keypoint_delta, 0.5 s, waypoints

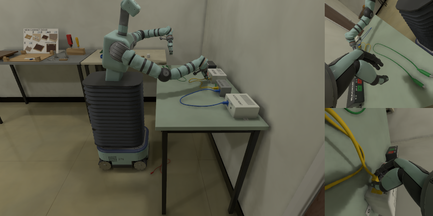R 347 507 1356, 51 86 4, -2 -4 100, 10, tips 12 26 104, 20 48 105, 5 50 105. L 77 403 1727, 10 99 2, -16 0 99, 26, tips 13 -20 105, 20 -59 105, 6 -59 105. Base. Camera 1343, 0 50 87, 100 0 0

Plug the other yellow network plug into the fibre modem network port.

R506501499500498510500499489t499514496i499495498m500492496 L500500500t500501499i500500500m500500500 B500500500
